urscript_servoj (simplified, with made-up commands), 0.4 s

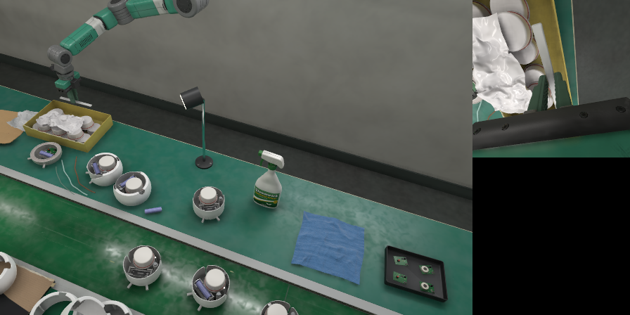R joints 94 74 -102 76 77 -74 73, 324 -458 127, 0 0 -100, -100 -5 0, 12. Torso joints 237. Base. Camera 1323 669 1140, -67 -21 -71, -36 93 6
servoj([1.6363, 1.2839, -1.7877, 1.3206, 1.3352, -1.2989, 1.2697])
rq_move(226)
set_torso([0.237])
set_base([0.000, 0.000, 0.0000])

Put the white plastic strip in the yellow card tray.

servoj([1.5918, 1.1983, -1.8197, 1.1989, 1.2931, -1.2188, 1.2254])
rq_move(232)
